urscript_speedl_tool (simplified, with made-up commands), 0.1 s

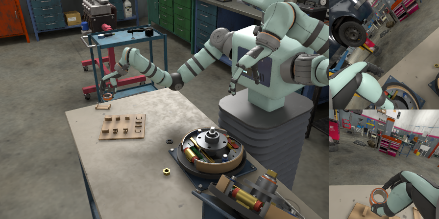R -275 624 1184, -8 89 -46, -99 -1 17, 23, tips 13 14 104, 13 61 105, 5 38 53. L 214 380 757, 0 100 -1, 84 0 54, 81, tips 13 10 103, 18 -89 104, 3 -90 105. Base. Camera 814, -2 51 86, 100 3 0

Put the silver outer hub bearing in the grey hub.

right: speedl(in_tool([0.092, -0.225, 0.040, 0.25, 0.04, -0.48]), a=5)
right: rq_move(231)
right: set_thumb([0.000, 0.000, 0.000])
right: set_index([0.000, 0.000, 0.000])
right: set_middle([0.000, 0.000, 0.000])
left: speedl(in_tool([0.000, 0.000, 0.000, 0.00, 0.00, 0.00]), a=5)
left: rq_move(0)
left: set_thumb([0.000, 0.000, 0.000])
left: set_index([0.000, 0.000, 0.000])
left: set_middle([0.000, 0.000, 0.000])
set_base([0.000, 0.000, 0.00])
